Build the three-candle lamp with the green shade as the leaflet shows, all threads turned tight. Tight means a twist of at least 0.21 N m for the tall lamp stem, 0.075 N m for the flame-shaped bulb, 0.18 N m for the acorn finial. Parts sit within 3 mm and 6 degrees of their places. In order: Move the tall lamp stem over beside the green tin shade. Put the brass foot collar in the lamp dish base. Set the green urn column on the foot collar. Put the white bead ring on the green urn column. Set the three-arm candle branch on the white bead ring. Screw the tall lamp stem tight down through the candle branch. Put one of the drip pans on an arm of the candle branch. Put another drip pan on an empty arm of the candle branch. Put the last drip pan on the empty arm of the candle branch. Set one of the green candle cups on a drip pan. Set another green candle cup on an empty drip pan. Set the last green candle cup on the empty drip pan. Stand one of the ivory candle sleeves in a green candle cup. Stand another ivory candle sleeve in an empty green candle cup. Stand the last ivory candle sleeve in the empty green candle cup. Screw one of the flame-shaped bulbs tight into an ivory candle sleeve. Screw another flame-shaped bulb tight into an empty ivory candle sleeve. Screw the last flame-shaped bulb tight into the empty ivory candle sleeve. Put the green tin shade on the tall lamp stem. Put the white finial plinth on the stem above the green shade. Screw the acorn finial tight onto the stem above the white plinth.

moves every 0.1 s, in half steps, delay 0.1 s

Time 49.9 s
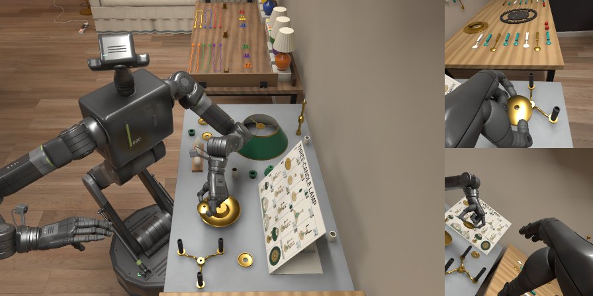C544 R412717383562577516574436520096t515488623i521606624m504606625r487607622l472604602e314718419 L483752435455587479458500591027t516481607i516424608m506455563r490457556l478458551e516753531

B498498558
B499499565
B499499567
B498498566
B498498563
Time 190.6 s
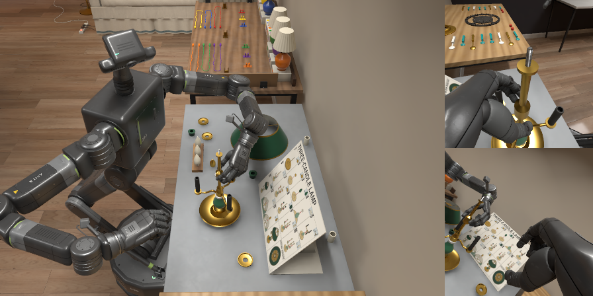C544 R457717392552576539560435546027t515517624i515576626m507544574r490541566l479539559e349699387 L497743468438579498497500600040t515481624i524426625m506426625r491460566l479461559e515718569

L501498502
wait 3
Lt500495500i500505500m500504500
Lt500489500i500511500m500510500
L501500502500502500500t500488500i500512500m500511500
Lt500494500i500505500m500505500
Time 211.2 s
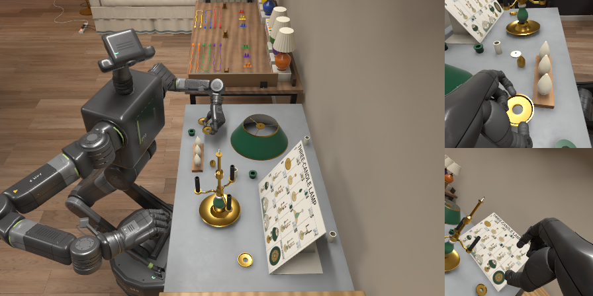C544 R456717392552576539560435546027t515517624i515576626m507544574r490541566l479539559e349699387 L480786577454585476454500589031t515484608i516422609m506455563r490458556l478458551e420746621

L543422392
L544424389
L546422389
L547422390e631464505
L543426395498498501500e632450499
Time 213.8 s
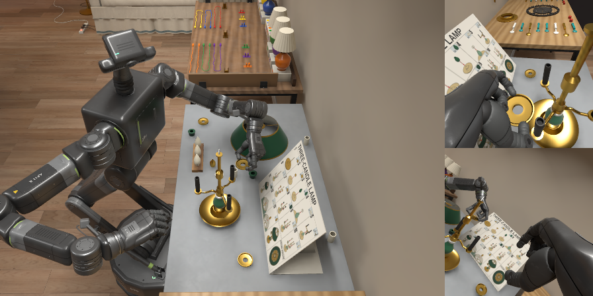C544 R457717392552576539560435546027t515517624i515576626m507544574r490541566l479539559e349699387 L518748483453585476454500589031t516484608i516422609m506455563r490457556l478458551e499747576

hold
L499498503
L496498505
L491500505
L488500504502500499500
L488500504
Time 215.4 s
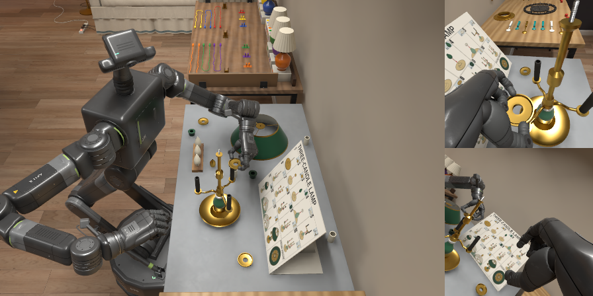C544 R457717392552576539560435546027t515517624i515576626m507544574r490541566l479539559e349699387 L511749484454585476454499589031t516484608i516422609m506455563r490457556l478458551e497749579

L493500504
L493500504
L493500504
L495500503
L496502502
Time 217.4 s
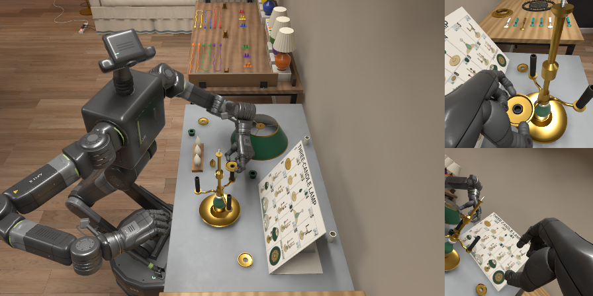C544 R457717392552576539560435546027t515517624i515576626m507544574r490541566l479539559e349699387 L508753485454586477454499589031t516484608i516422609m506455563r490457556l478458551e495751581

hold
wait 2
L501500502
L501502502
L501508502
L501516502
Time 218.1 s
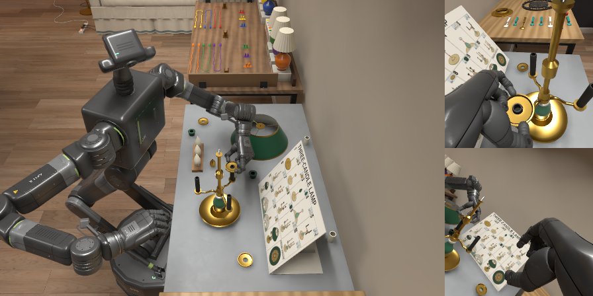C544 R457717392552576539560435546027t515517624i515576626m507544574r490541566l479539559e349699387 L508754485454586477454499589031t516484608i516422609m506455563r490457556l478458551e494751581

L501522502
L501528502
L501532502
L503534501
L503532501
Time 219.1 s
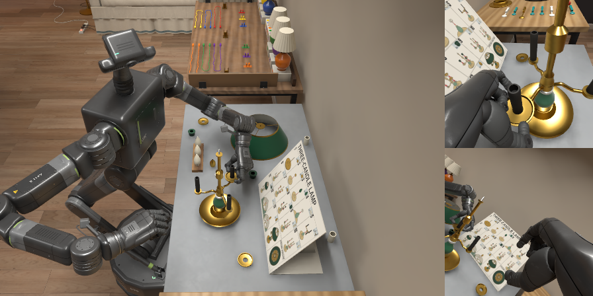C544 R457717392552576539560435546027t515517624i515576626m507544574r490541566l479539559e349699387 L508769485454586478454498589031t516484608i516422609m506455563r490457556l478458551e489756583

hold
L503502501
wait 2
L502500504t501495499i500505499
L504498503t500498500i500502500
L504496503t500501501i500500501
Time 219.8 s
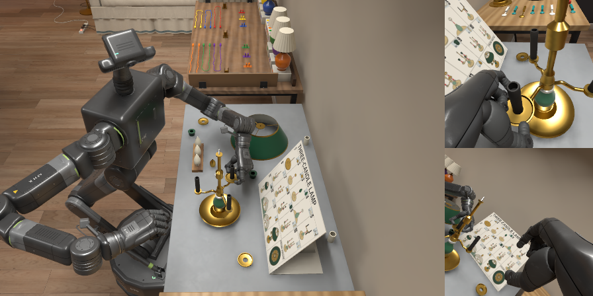C544 R457717392552576539560435546027t515517624i515576626m507544574r490541566l479539559e349699387 L508770485455586478454499589031t517484608i516422608m506455563r490457556l478458551e488756583

L504494503t499502502i500499502
L504494503t499502503i500497504
Lt499503504i499496505m500501503r500501502l500501502
Lm500502507r500503504l500501503
Lt499502502m500502507r500502506l501502506
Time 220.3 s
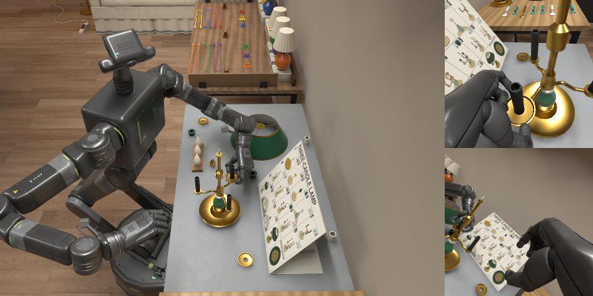C544 R457717392552576539560435546027t515517624i515576626m507544574r490541566l479539559e349699387 L508769485454586478454498589035t516487611i516419613m506455563r490457556l478458551e489756583

Lm500501507r500501504l500501504
L501498502t500501501m500500505
L501494502r500500502l500500502
L501480502
L503464501r500500502
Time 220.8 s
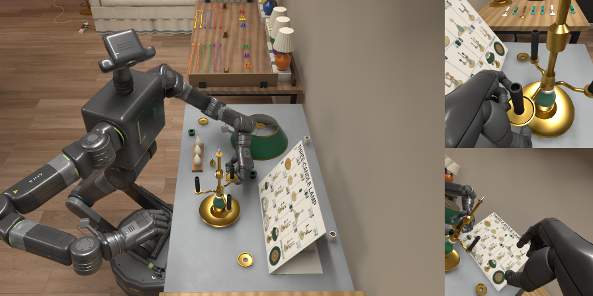C544 R457717392552576539560435546027t515517624i515576626m507544574r490541566l479539559e349699387 L508768485454586478454498589037t515489614i515417615m506457573r490459562l478460557e489756583

L503444501m500500501r500500502l500500501
L501428502r500500502
L501422502l501500501
L501426502
L502440508
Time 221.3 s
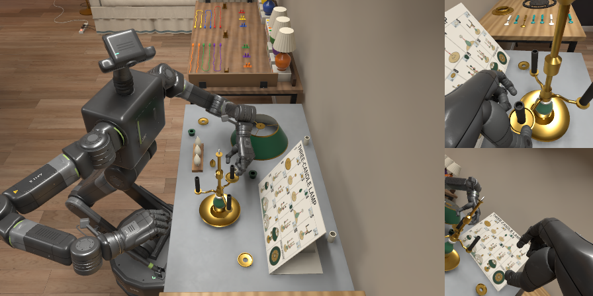C544 R457717392552576539560435546027t515517624i515576626m507544574r490541566l479539559e349699387 L509754485455586478454499589037t515489614i515417615m506457574r490460565l478460558e495750581

L502458517498498501500l500501501
L504478534498494501500
L503492555499490503500
L504498574501488502500
L505500592500486500500e455494584
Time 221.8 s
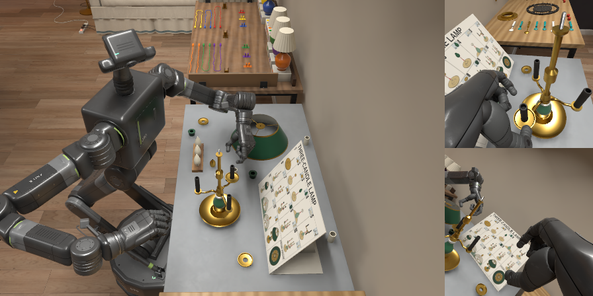C544 R457717392552576539560435546027t515517624i515576626m507544574r490541566l479539559e349699387 L509744491455586475450499587037t515489614i515417615m506457574r490460566l479461560e496746586

L506500603500484500500
L505500605498482501500
L502500605498482501500
L498500605501482502500
L496500601501484502500e414462582
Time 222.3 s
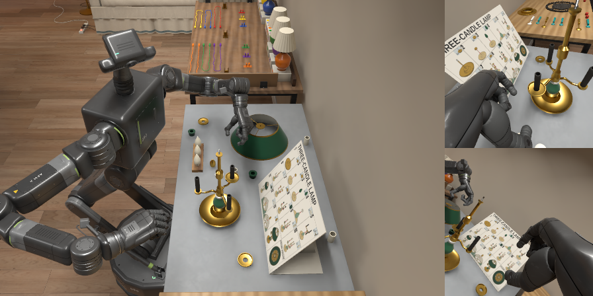C544 R457717392552576539560435546027t515517624i515576626m507544574r490541566l479539559e349699387 L510744517460586468437500578037t515489614i515417615m506457574r490460566l479461560e480741611

L496500601500484500500e406480562
L492502598500484500500e405508538
L489502600501482502500
L484502600501482502500
L480502600499482503500
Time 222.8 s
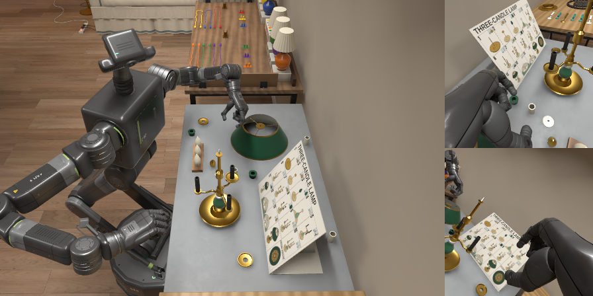C544 R456717392552576539560435546027t515517624i515576626m507544574r490541566l479539559e349699387 L508744543465586462426500567037t515489614i515417615m506457574r490460566l479461560e456739625

L476502598499484503500
L473502597501482502500
L469504597501482502500
L465504594499482503500
L461512594499484503500
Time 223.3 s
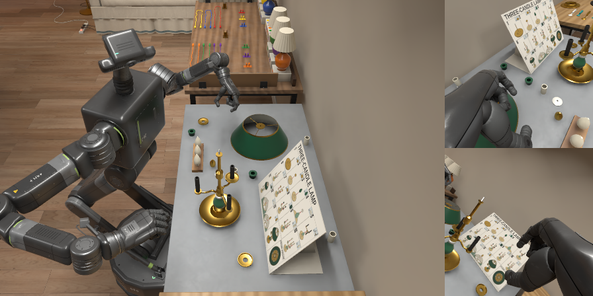C544 R457717392552576539560435546027t515517624i515576626m507544574r490541566l479539559e349699387 L501744569472585456415500553037t515489614i515417615m506457574r490460566l479461560e434748621

L458524594501484502500e419508479
L455544591499482503500e408498478
L452564590498482501500e409506464
L449582589500482500500
L447594590501482502500
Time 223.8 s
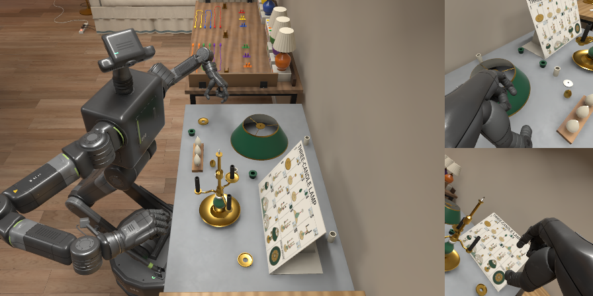C544 R456717392552576539560435546027t515517624i515576626m507544574r490541566l479539559e349699387 L489752593479585451408500539037t515489614i515417615m506457574r490460566l479461560e413751615

L447598586501484502500
L449596580500484500500
L454582569500486500500
L465564554501490502500
L478542536501492502500
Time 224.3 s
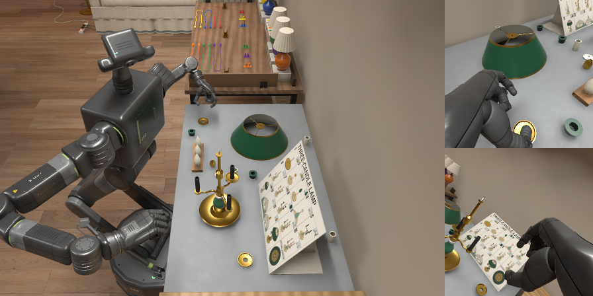C544 R457717392552576539560435546027t515517624i515576626m507544574r490541566l479539559e349699387 L476775613486584448403500526037t515489614i515417615m506457574r490460566l479461560e400755603

L489522519
L497508508
L501502502
hold
hold
hold
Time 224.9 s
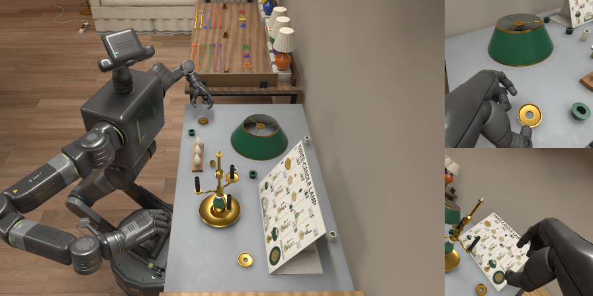C544 R457717392552576539560435546027t515517624i515576626m507544574r490541566l479539559e349699387 L472783619488584448402500521037t515489614i515417615m506457574r490460566l479461560e399755602

hold
L502500499
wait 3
L504502494
L503508489
L506522481502500499500
L507536474
L506552472
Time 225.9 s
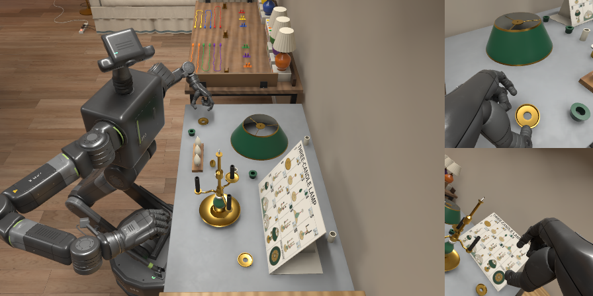C544 R457717392552576539560435546027t515517624i515576626m507544574r490541566l479539559e349699387 L472785617488585448402500521037t515489614i515417615m506457574r490460566l479461560e398756600

L506560477
L505556488
L503546496
L502530499
L502514499
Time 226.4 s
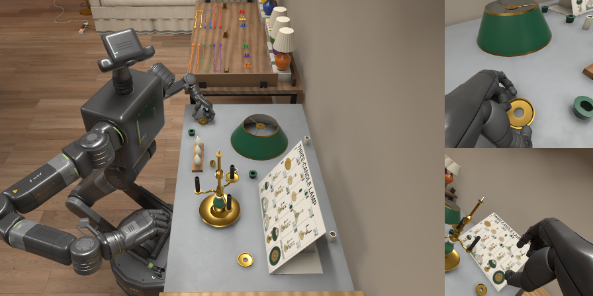C544 R457717392552576539560435546027t515517624i515576626m507544574r490541566l479539559e349699387 L473799612489585448402500522037t515489614i515417615m506457574r490460566l479461560e399760595

hold
L501500502
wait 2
Lt499501499
L502502499t500495493i501504493
L501504497
L503506496t501495495i501504495
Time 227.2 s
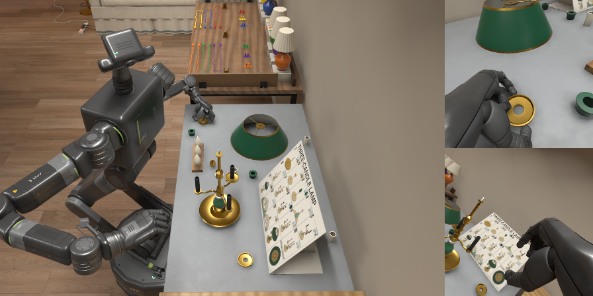C544 R457717392552576539560435546027t515517624i515576626m507544574r490541566l479539559e349699387 L473801612489585448402500521035t515488612i515419613m506457574r490460566l479461560e399760594

L503506496t501496498i500504499
L501504497t500499500i500502500
L501504497500500500500t499496499i500505499m500500498r500500499l500500498
Lt499494499i501507499m500500497r500500497l501500497
Li501508499m500500497
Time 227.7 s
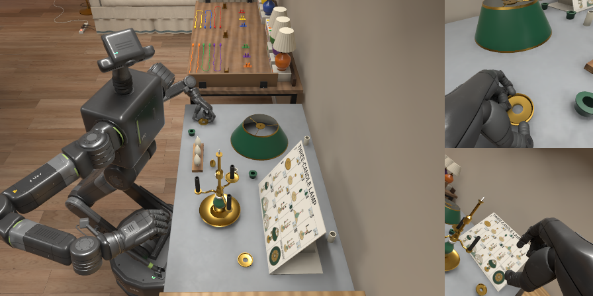C544 R456717392552576539560435546027t515517624i515576626m507544574r490541566l479539559e349699387 L473801612489585448402500521030t517484608i516421608m506457574r490460566l479461560e399761594

Lm500500497r500500497l501499497
Lm500500497r500500497
Lt499493499m500500497l500500498
Lm500500497r500500497l500500498
hold
Lm500500497r500499497l500499498
L501500502
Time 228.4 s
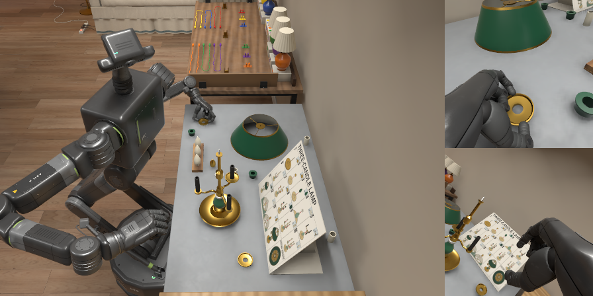C544 R457717392552576539560435546027t515517624i515576626m507544574r490541566l479539559e349699387 L473802611489585449402501522031t517484608i516421608m506457567r491460559l479460553e399761593

L501496502m500500497l500499498
L500484500t499493499m500499498r499499498
L502468499
L505454493500502500500
L512444480500506500500
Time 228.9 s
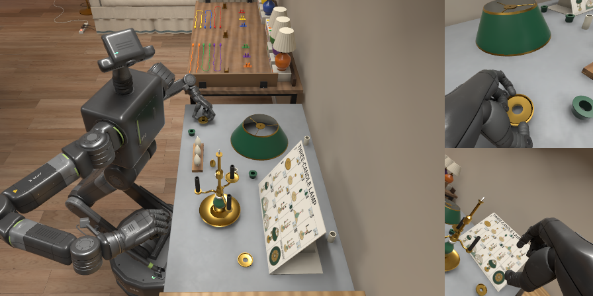C544 R457717392552576539560435546027t515517624i515576626m507544574r490541566l479539559e349699387 L473797611489585449402500521031t516484608i516421609m506456564r490458556l478459551e398760594

L525440456500514500500
L539440431498522501500
L550440409498528501500e537510519
L558438394498532501500
L559438387500534500500
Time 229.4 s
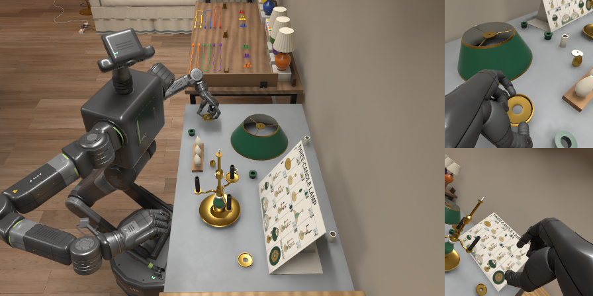C544 R457717392552576539560435546027t515517624i515576626m507544574r490541566l479539559e349699387 L482782595480585451408500538031t515485608i516421609m506456564r490458556l478459551e402759598

L556440386500536500500
L553440385497536499500
L551440386497534499500
L550438382498534501500
L548440383498534501500e636492520
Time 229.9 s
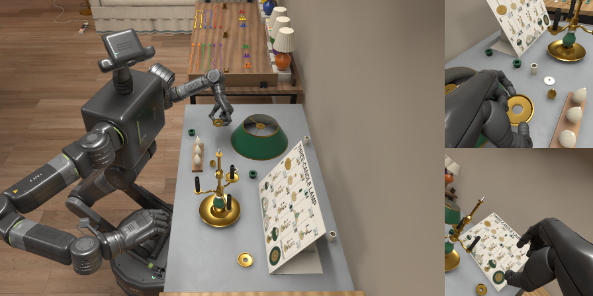C544 R457717392552576539560435546027t515517624i515576626m507544574r490541566l479539559e349699387 L495766565465585460425500566031t515485608i516421609m506456564r490458556l478459551e424761608

L543440383497534499500e644486504
L541440382497534499500e648478491
L537438380497534499500e653474473
L534438379497534499500e652474446
L530440379497534499500e642478418
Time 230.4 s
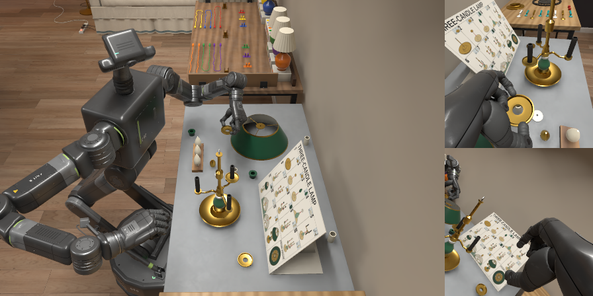C544 R457717392552576539560435546027t515517624i515576626m507544574r490541566l479539559e349699387 L504752537455585472447500585031t515484608i516422609m506456564r490458556l478459551e463756608

L526444376497534499500e628480396
L521452375497534499500e616466398
L518464374498534501500e597462396
L515478375498534501500
L509490374497534499500
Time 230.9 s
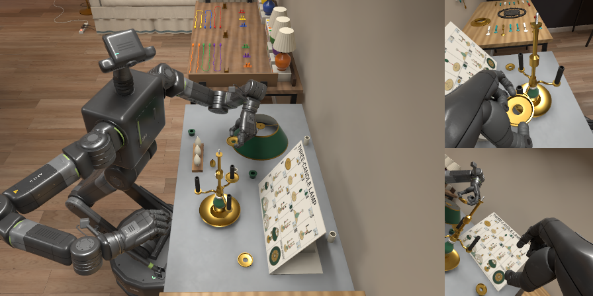C544 R457717392552576539560435546027t515517624i515576626m507544574r490541566l479539559e349699387 L509738503448585489480500598031t515484608i516422609m506456564r490458556l478459551e496748584

L506498373497534499500
L503500370497534499500
L499508372497534499500
L495518372497534499500e526440392
L492528371497536499500e525420400
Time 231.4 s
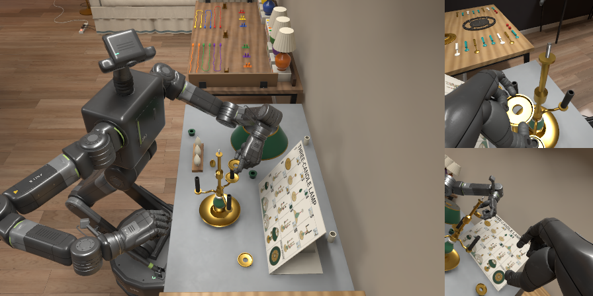C544 R457717392552576539560435546027t515517624i515576626m507544574r490541566l479539559e349699387 L510739470447584506511500599031t515484608i516422609m506456564r490458556l478459551e507740551

L497532376497532499500e508422388
L494532393497528499500e487438383
L494528413497522499500e478442397
L495516446497514499500e483456432
L498506474e491474464
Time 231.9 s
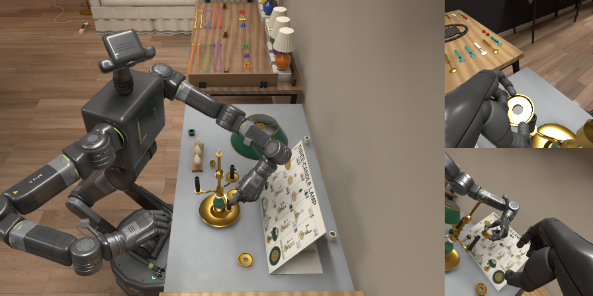C544 R457717391552576539560435546027t515517624i515576626m507544574r490541566l479539559e349699387 L509747443450584519536500593031t515484608i516422609m506456564r490458556l478459551e508722523

L501502493499502498500e494490485
Le496496493
hold
L498498501
hold
hold
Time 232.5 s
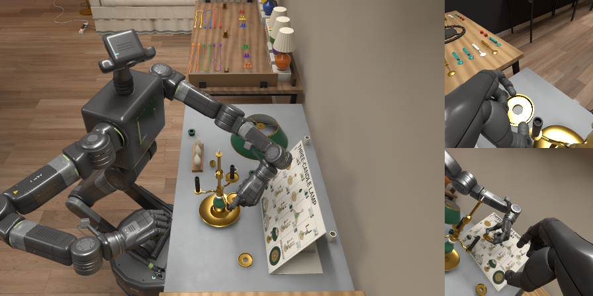C544 R457717392552576539560435546027t515517624i515576626m507544574r490541566l479539559e349699387 L509748441451585520538500592031t515484608i516422609m506456564r490458556l478459551e506719518

hold
hold
L497496504
hold
L499498503
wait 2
L498498505
L497498508e505498513
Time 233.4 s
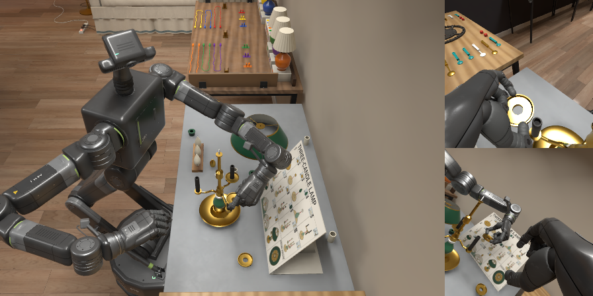C544 R457717392552576539560435546027t515517624i515576626m507544574r490541566l479539559e349699387 L508748441451585520538501592031t515484608i516422609m506456564r490458556l478459551e506719519

L495498512499500498500e509498518
L496498513e509500518
L496500513e506502517
L495500512
L495500512
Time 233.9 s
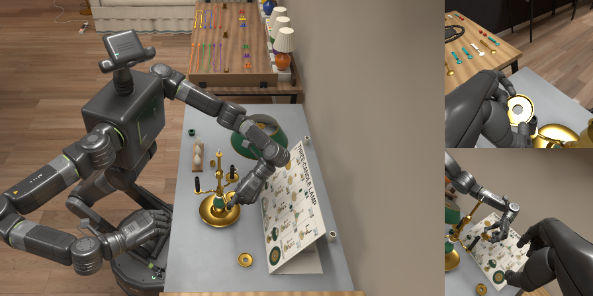C544 R457717392551576539560435546027t515517624i515576626m507544574r490541566l479539559e349699387 L508748443452585519538500592031t515484608i516422609m506456564r490458556l478459551e509719523

L493502513
L495500512499500498500
L495500512
L497500511
L496500509
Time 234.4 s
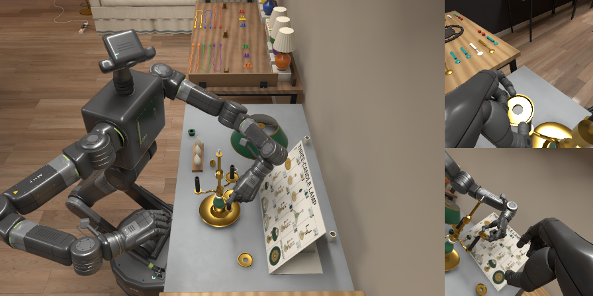C544 R457717392552576539560435546027t515517624i515576626m507544574r490541566l479539559e349699387 L506748446452586519538500592031t515484608i516422609m506456564r490458556l478459551e510721527

L496500509
L497502511
L497502511499500498500
L496500509
L495500507
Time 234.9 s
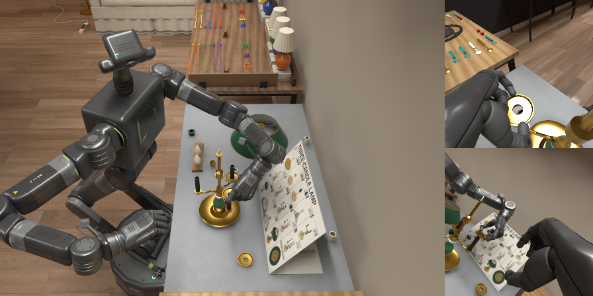C544 R457717392552576539560435546027t515517624i515576626m507544574r490541566l479539559e349699387 L505749448453586519538500592031t515484608i516422609m506456564r490458556l478459551e510723530

L497502508502500499500
L499504507
L498504505
L499504503
hold
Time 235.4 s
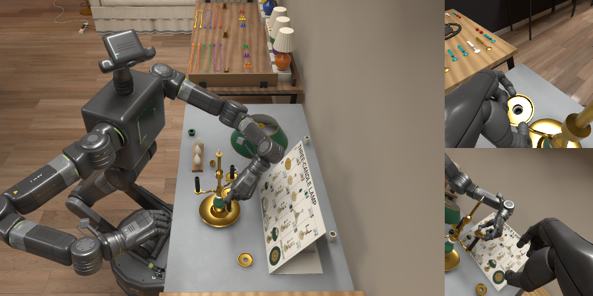C544 R457717392552576539560435546027t515517624i515576626m507544574r490541566l479539559e349699387 L504750449453586520538500592031t515484608i516422609m506456564r490458556l478459551e510724531

L501502502
L499502503
L499502503
L501502502
L501502502
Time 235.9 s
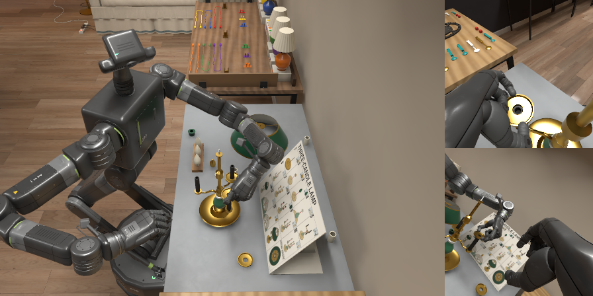C544 R457717392552576539560435546027t515517624i515576626m507544574r490541566l479539559e349699387 L504751449453586520538499592031t515484608i516422609m506456564r490458556l478459551e510724531

L498502501
L499502503
L501502502
L501504502
L499506503
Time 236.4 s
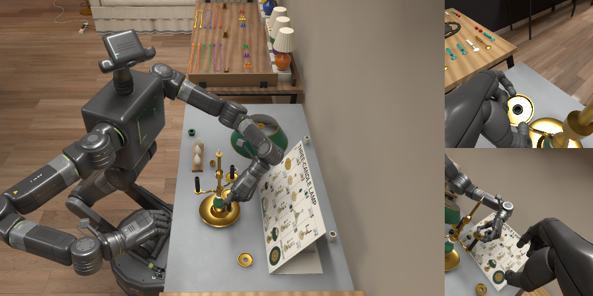C544 R457717392552576539560435546027t515517624i515576626m507544574r490541566l479539559e349699387 L505753449453586520538499592031t515484608i516422609m506456564r490458556l478459551e510725531

L499504503
hold
hold
L501500502
L501502502
L498508501
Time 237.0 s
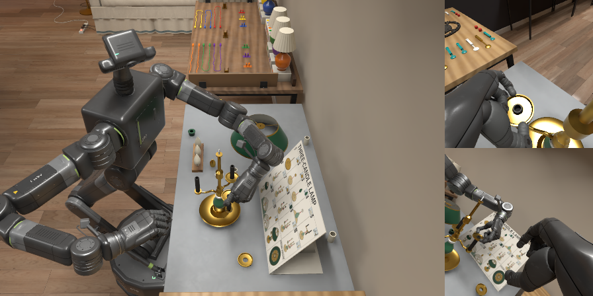C544 R457717392552576539560435546027t515517624i515576626m507544574r490541566l479539559e349699387 L505754449453586520538499592031t515484608i516422609m506456564r490458556l478459551e510725531

L498514501
L501522502
L501528502
L501532502
L501532502
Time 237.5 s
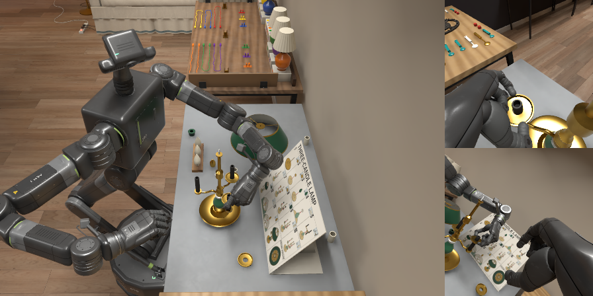C544 R457717392552576539560435546027t515517624i515576626m507544574r490541566l479539559e349699387 L505759449453586520538500592031t515484608i516422609m506456564r490458556l478459551e509728531

L499530503
L498530501
L500526500
L501522502
L501516502
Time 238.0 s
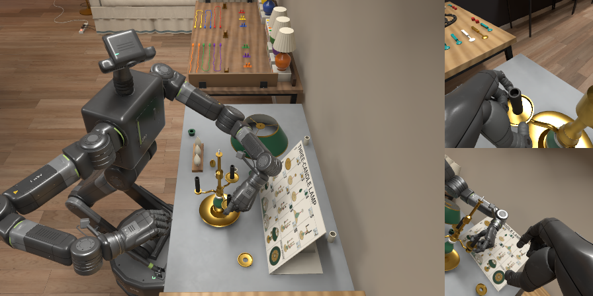C544 R457717392552576539560435546027t515517624i515576626m507544574r490541566l479539559e349699387 L505767449453586520538499592031t515484608i516422609m506456564r490458556l478459551e507731530

L499510503
L498504501
hold
L501502502
hold
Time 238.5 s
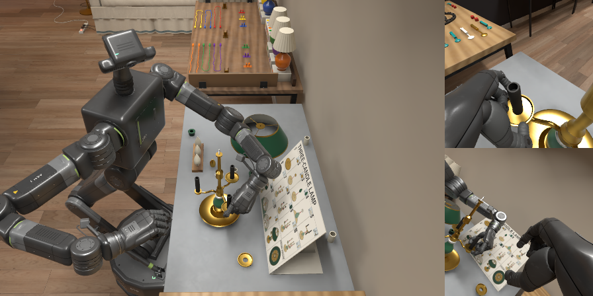C544 R457717392552576539560435546027t515517624i515576626m507544574r490541566l479539559e349699387 L504770449453586520538500592031t515485608i516422608m506456564r490458556l478459551e506732530

hold
L501498502t500495499i500505498m500499499r500499500l500499500
L503496501498502501500t500498500i500502500m500500499
L503494501t500501501i500500501m500501500r500501500l500501500
L504492500500498500500t499502502i500498503m500501501r500501500l500501500
Lt499502502i499497504
